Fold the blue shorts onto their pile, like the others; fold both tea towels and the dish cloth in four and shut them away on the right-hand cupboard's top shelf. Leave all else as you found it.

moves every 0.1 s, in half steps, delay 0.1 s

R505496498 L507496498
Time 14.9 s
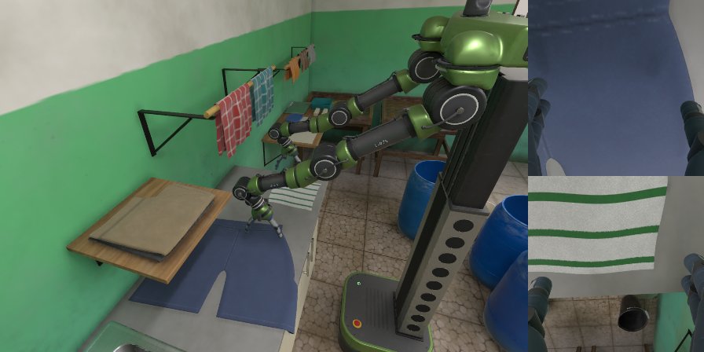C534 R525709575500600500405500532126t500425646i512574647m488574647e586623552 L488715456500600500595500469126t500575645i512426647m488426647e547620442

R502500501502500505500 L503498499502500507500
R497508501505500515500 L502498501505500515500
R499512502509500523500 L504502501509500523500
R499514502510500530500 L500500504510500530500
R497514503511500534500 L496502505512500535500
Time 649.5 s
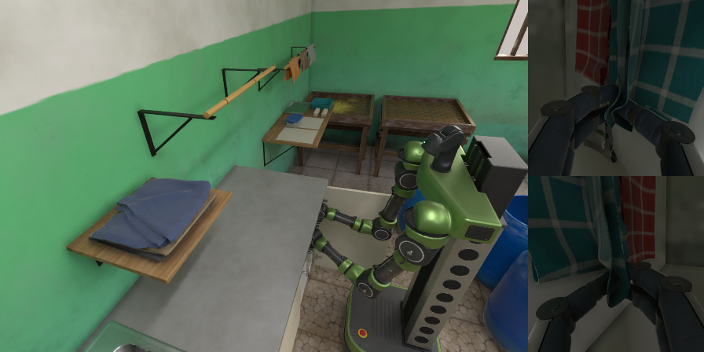C534 R534814554418555517448417520000t500493645i512506647m488505647e650780517 L520814515427556540553583481000t500506645i512494647m488494647e606776431

R522494493 L521496491499500497500
R525494490499500497500 L526494488
R530494490 L528494487499500497500
R532494489498498495500 L531494486499500497500
R535492486 L535494486500500496500
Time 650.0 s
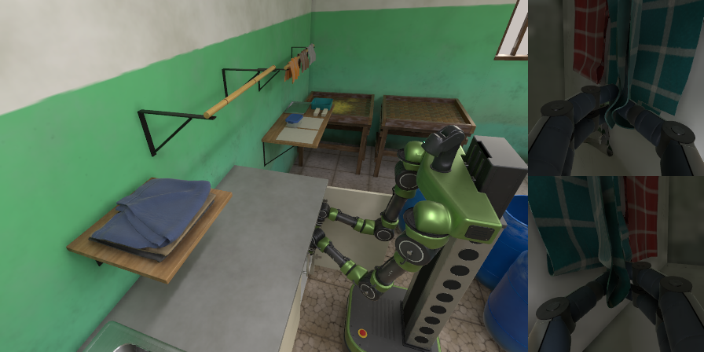C534 R537814553419556517447418520000t500493645i512506647m488505647e653780516 L523814514428557540554582480000t500506645i512494647m488494647e609777428

R537492486500500496500 L538492484500500496500
R540490485499500497500 L541492483498500495500
R542490484500500496500 L541490483
R545488483498500495500 L543490482497500497500
R547488484 L546490481499500497500
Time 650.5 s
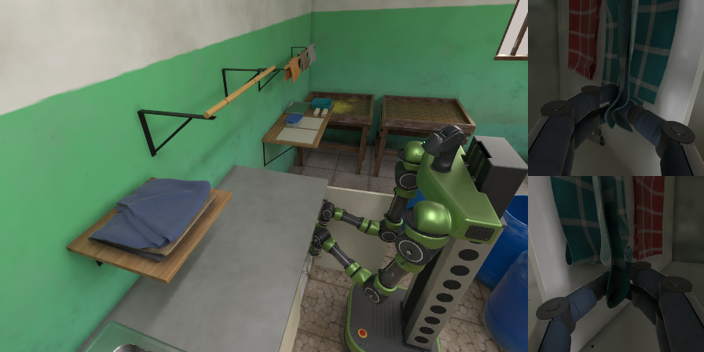C534 R546812549421559516444420521000t500493645i512506647m488505647e659781513 L532812511430560539556580479000t500506645i512494647m488494647e613779425

R547486484497500497500 L546488481500500496500
R547488484499500497500 L548488482500500496500
R548486482500500496500 L546486481498498495500
R548486482500500496500 L548486482
R547484484498500495500 L546484481497500497500
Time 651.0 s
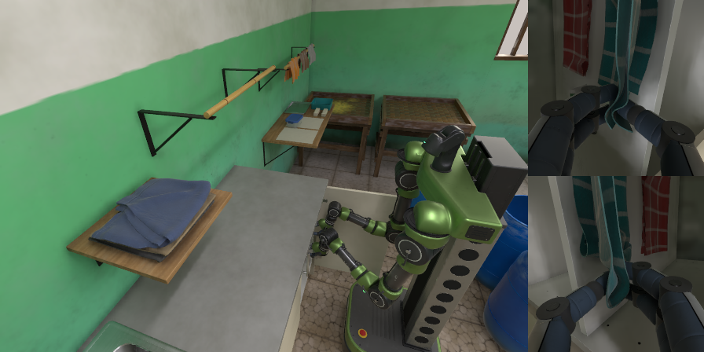C534 R556810546423562516442422522000t500493645i512506647m488505647e667781510 L542810507432562539559578479000t500506645i512494647m488494647e617780420

R545484483 L546486481497500497500
R544484485499500497500 L543484482498500495500
R544484485500500496500 L542484484
R542484486 L541484483500500496500
R540484485498500495500 L540486485
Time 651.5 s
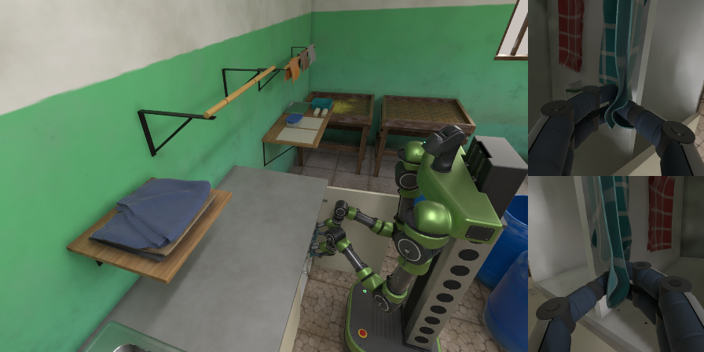C534 R566807542425564515439424523000t500493645i512506647m488505647e674780508 L552807503434565537561576477000t500506645i512494647m488494647e621780415

R537484486 L535486486499500497500
R535486488 L534488485499500497500
R532486489499500497500 L531486486499500497500
R528488489 L528488487499500497500
R524488492499500497500 L525490490499500497500
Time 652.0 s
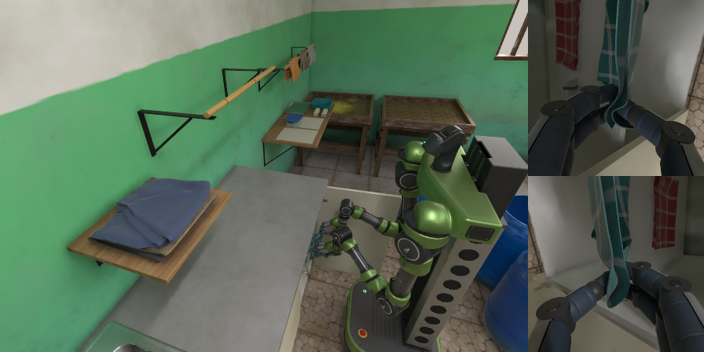C534 R574804539427566514437426524000t500493645i512506647m488505647e680779505 L559804501435566537563574477000t500506645i512494647m488494647e623781412

R520490493 L520492493499500497500
R515494495 L513494494
hold
R503498499
hold
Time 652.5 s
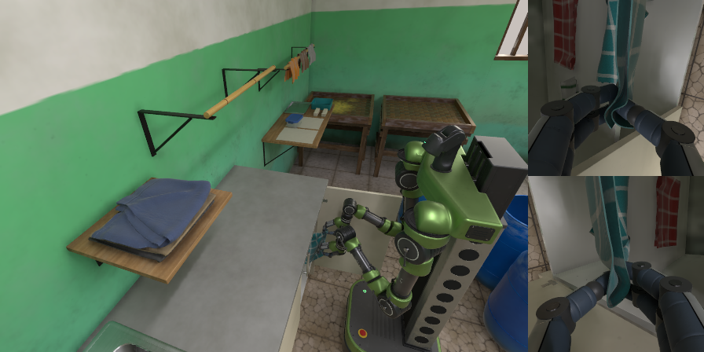C534 R577802538427567514436427524000t500493645i512506647m488505647e683778504 L563802499436568537564573476000t500506645i512494647m488494647e624781410

hold
R507500498 L506502496
R515504495501498498500 L513504494
R523508491 L523508491
R528510489 L528510489498500499500
R532514489498500499500 L533514487499500497500
R535516488 L534516485
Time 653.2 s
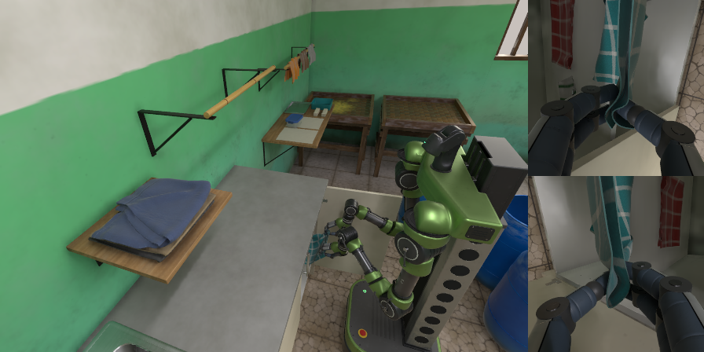C534 R580803537428568514436427523000t500493645i512506647m488505647e686777503 L566803498436568537564573476000t500506645i512494647m488494647e625781408

R537518486499500497500 L536518484
R540518485 L538520484499500497500
R537518486 L538520484
R537518486501500498500 L535520486
R535518488 L533520487
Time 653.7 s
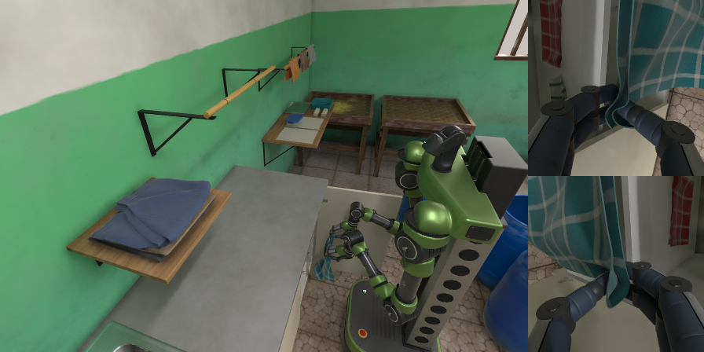C534 R588807534429569513435428524000t500493645i512506647m488505647e694774499 L574807495438569536565572476000t500506645i512494647m488494647e627781402

R532518489499500497500 L530518488
R525516490 L526516488499500497500
R520512493 L521512491
R513508494 L513508494
L506504496
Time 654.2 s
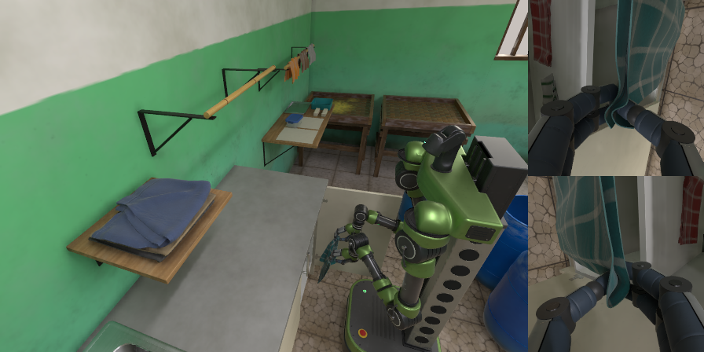C534 R594811532430570513434429525000t500493645i512506647m488505647e701771497 L580811493439570536566571475000t500506645i512494647m488494647e628780398

hold
R502500501
hold
hold
hold
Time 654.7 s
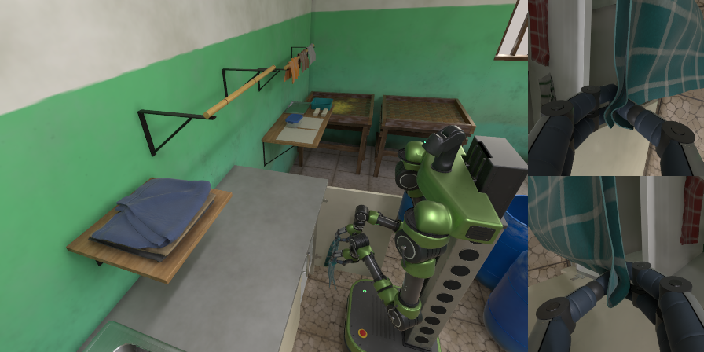C534 R595812531430570513434429525000t500493645i512506647m488505647e702771496 L581812493439570536567570475000t500506645i512494647m488494647e629780397

hold
hold
hold
hold
hold
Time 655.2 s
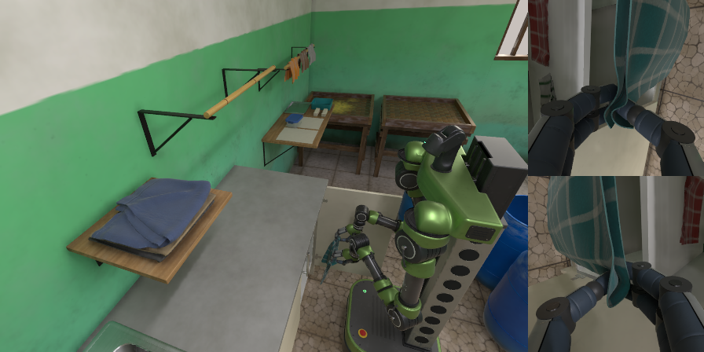C534 R595812531430570513434429525000t500493645i512506647m488505647e702771496 L581812493439570536567570475000t500506645i512494647m488494647e629780397

hold
hold
hold
hold
hold
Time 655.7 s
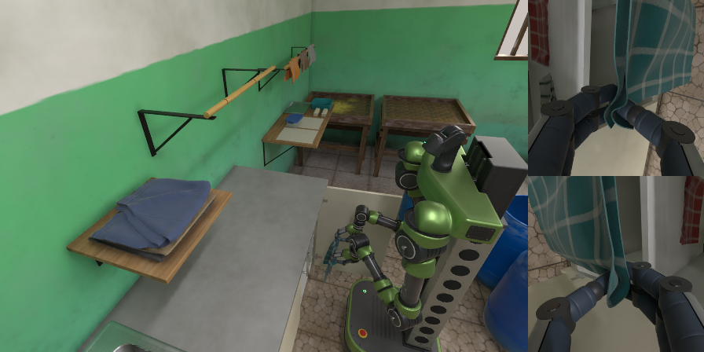C534 R595812531430570513434429525000t500493645i512506647m488505647e702771496 L581811493439570536567570475000t500506645i512494647m488494647e629780397

hold
hold
hold
hold
hold
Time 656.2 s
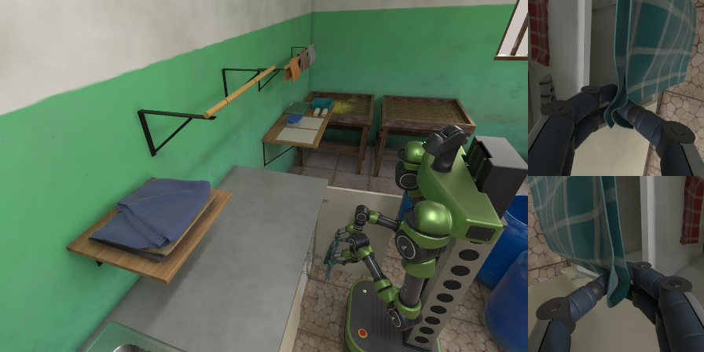C534 R595812531430570513434429525000t500493645i512506647m488505647e702771496 L581811493439570536567570475000t500506645i512494647m488494647e629780397

hold
hold
hold
hold
hold
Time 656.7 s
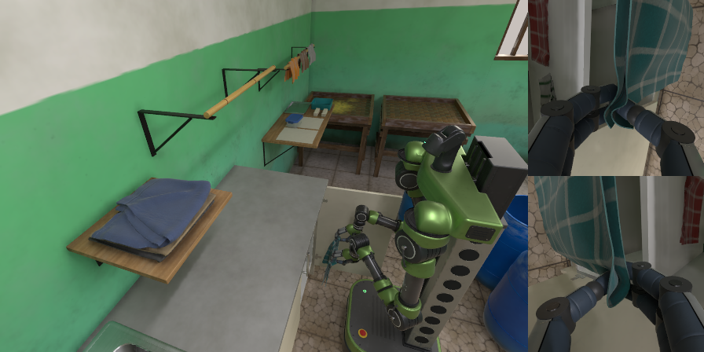C534 R595812531430570513434429525000t500493645i512506647m488505647e702771496 L581811493439570536567570475000t500506645i512494647m488494647e629780397

hold
hold
hold
hold
R495500502 L493500502
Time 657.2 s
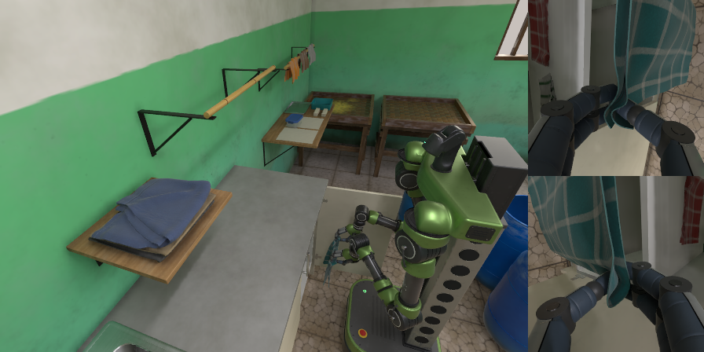C534 R595812531430570513434429525000t500493645i512506647m488505647e702771496 L581811493439570536567570475000t500506645i512494647m488494647e629780397

R487502506 L487502506
R481502510 L479504509
R477504510 L477504510
R474504512 L475504510
R473504513 L474504512
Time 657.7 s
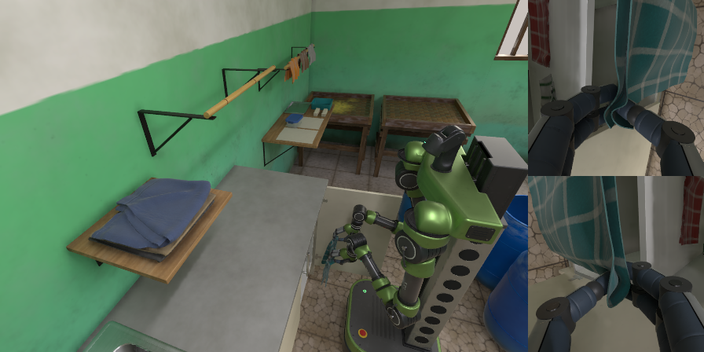C534 R592812533430570513434429525000t500493645i512506647m488505647e699772497 L578812494439570536567570475000t500506645i512494647m488494647e628780399

R473504515 L472506513
R470504516 L471506515
R468504516 L469506514
R468504516 L466504515
R466504517 L466506515
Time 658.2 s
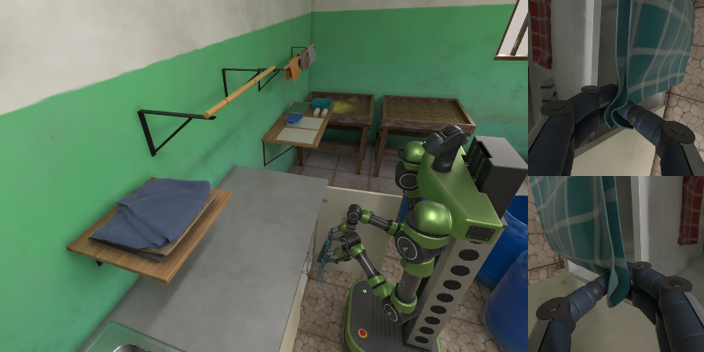C534 R586813536430570513434429525000t500493645i512506647m488505647e692775500 L571813497439570536567570475000t500506645i512494647m488494647e627781404

R465506519 L464506516
R463506518 L464508516
R463506518 L461508517
R461506517 L461506517
R459506519 L459506517
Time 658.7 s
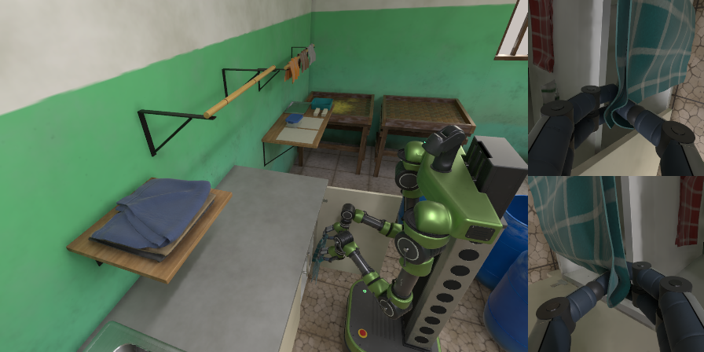C534 R579815539430570513434429525000t500493645i512506647m488505647e684778503 L564815501439570536567570475000t500506645i512494647m488494647e624781409

R459506519 L458506516
R459506519 L458508516
R459506519 L458506516
R457506518 L458508516
R455506517 L456506515
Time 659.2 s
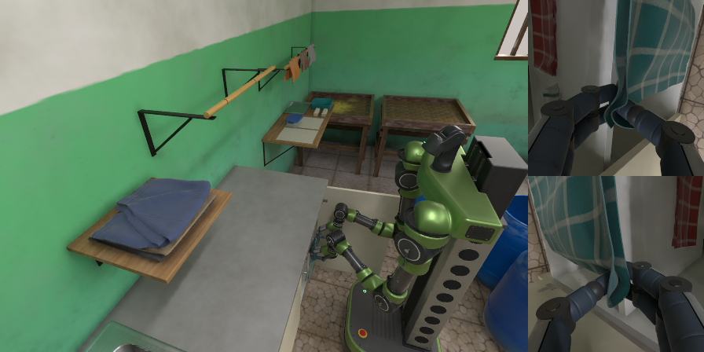C534 R569817544430570513434429525000t500493645i512506647m488505647e675780507 L555816505439570536567570475000t500506645i512494647m488494647e621780416

R456506515 L454506515
R454504515 L453506512
R455504513 L453506512
R453502512 L453504510
R453502510 L452504508
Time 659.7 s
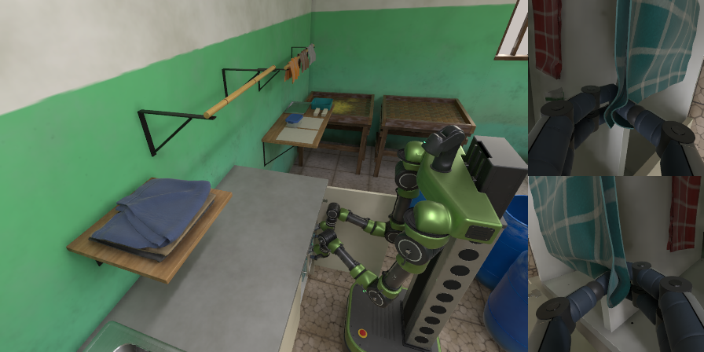C534 R559818547430570513434429525000t500493645i512506647m488505647e666781511 L545818508439570536567570475000t500506645i512494647m488494647e616779422

R452502508 L453502506
R452500508 L453502506
R453500506 L453500506
R455500506 L453500506
R454498508501500503500 L452500508501500503500
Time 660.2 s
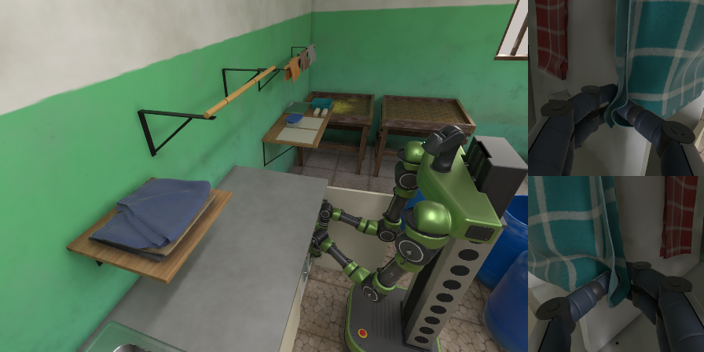C534 R550819548430570513434429525000t500493645i512506647m488505647e656781515 L536819510439571536567570475000t500506645i512494647m488494647e611778427

R455498511 L454500508
R457498512501500503500 L456498509
R459496512501500503500 L458498510500498504500
R459496512501500503500 L460498510
R461496513500500504500 L462500511500500504500
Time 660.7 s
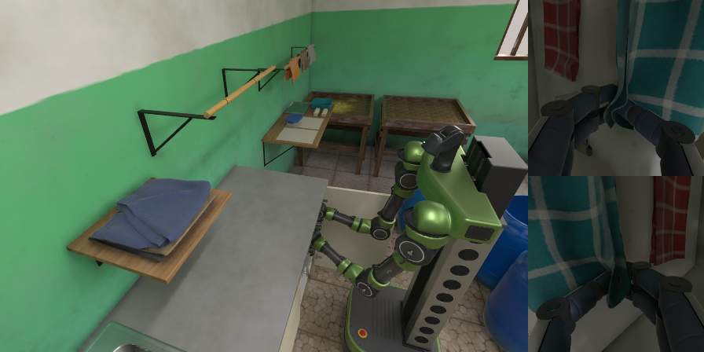C534 R539819551429569513435428524000t500493645i512506647m488505647e648780518 L525819512438569536565572476000t500506645i512494647m488494647e605776431

R463498512 L462498511
R463498512502500505500 L462498511503500503500
R465498512 L464498510
R467496513 L466498511502500505500
R468496511501500503500 L469498509
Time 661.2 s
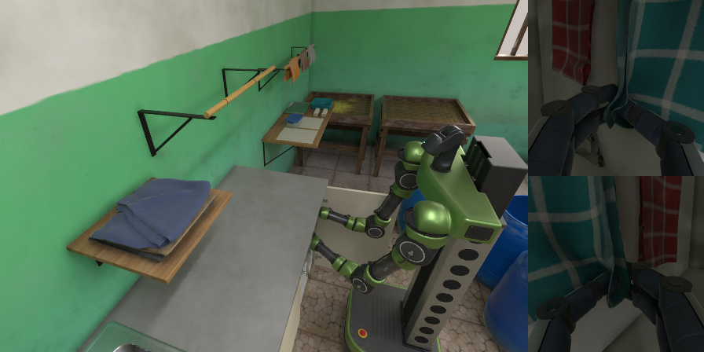C534 R531819554427567514437426524000t500493645i512506647m488505647e642778520 L517819515436568537564573477000t500506645i512494647m488494647e600774435

R470496510501500503500 L471498508
R473498509501500503500 L471498508501500503500
R475496510501500503500 L474498507
R477498509501500503500 L476496508501500503500
R480498507 L479498505
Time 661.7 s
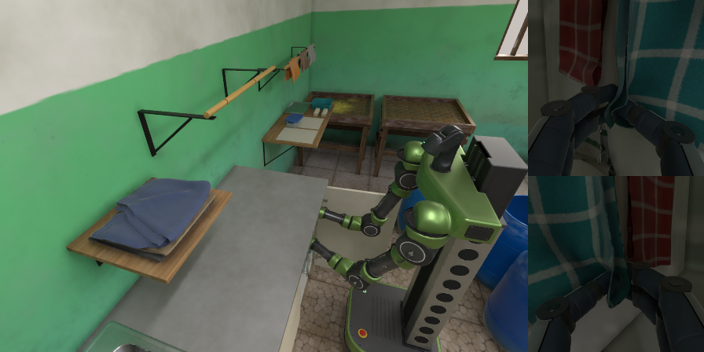C534 R525819556426566514438425523000t500493645i512506647m488505647e636777522 L511819517435566538563575477000t500506645i512494647m488494647e597771438

R485496505501500503500 L486498503
hold
L496498499499498502500
R500498500
hold
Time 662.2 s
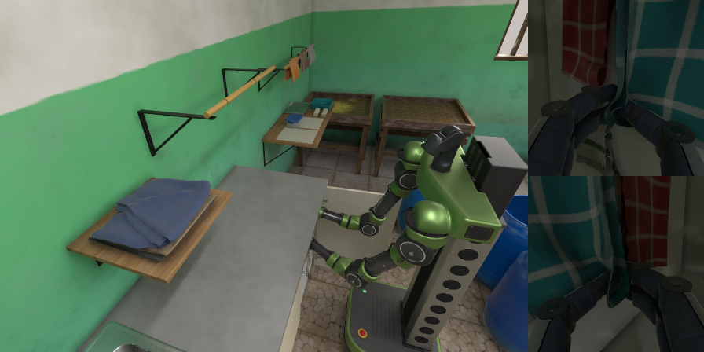C534 R523818557426565515438425523000t500493645i512506647m488505647e634776523 L508818518435566538562575477000t500506645i512494647m488494647e595770439

hold
hold
hold
hold
hold
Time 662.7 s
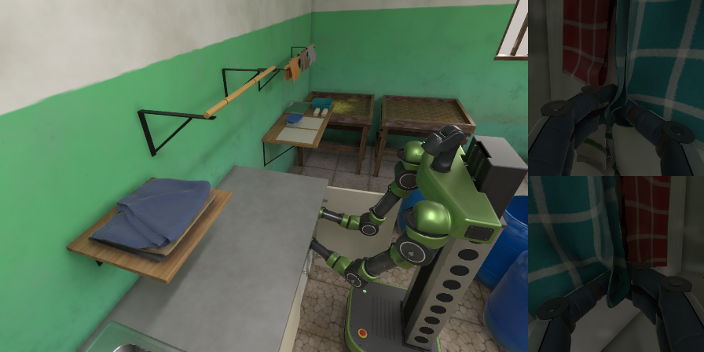C534 R523819557426565515438425523000t500493645i512506647m488505647e634776523 L508818518434565537562575477000t500506645i512494647m488494647e595770439

hold
hold
hold
hold
hold
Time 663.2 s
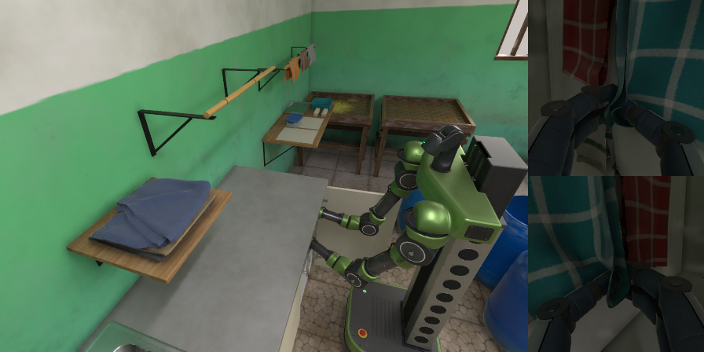C534 R522819557426565515438425523000t500493645i512506647m488505647e634776523 L508818518434565537562575477000t500506645i512494647m488494647e595770439

hold
R496496500501500503500 L496498500501500503500
R490494503502500505500 L491496501502500505500
R485494505503500508500 L486496503503500508500
R483492506503500510500 L481494504503500510500
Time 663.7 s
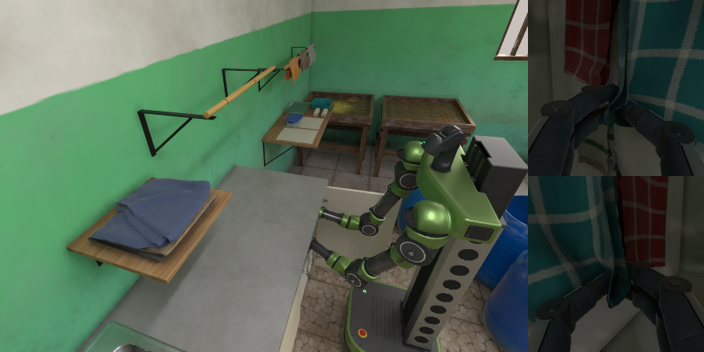C534 R521818557425564515440423522000t500493645i512506647m488505647e634776523 L507818519433564538561576478000t500506645i512494647m488494647e595770439

R480492507504500512500 L478494507504500512500
R476490508504500512500 L476492508504500512500
R473490509505500515500 L474492507505500515500
R470488510505498515500 L471488508507500515500
R470488510506498517500 L469488508506500517500
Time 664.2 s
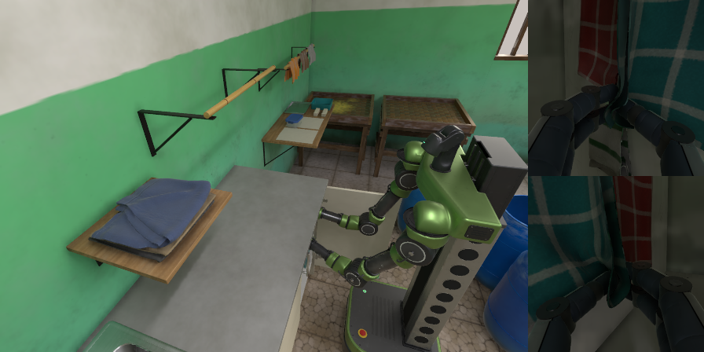C534 R516817559419557517447418520000t500493645i512506647m488505647e633775523 L502817520428557540554582480000t500506645i512494647m488494647e594770440

R470488512506500517500 L469488509506500517500
R470488510507500520500 L469488509506500519500
R470486510507500520500 L469488509507500520500
R472486511507500520500 L469488508507500520500
R472486511508500518500 L471486508507500520500
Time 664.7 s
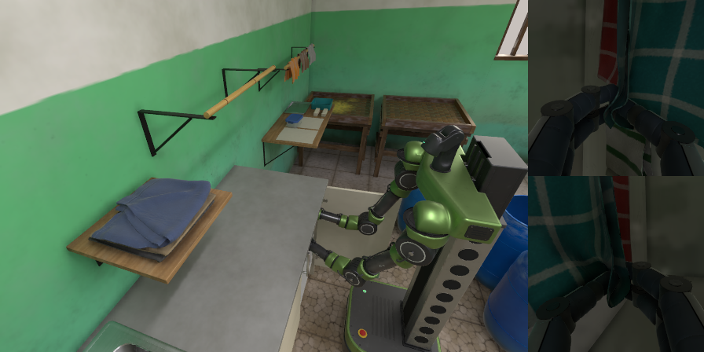C534 R510814561413546519457411516000t500493645i512506647m488505647e632775523 L496815523422546542544588484000t500506645i512494647m488494647e593769441

R475486510508500518500 L473486509506500517500
R476486508506500517500 L476486508506500517500
R478486507505500515500 L476486506507500515500
R480486507505500515500 L479488505506500513500
R483488506504500512500 L481488504504500512500
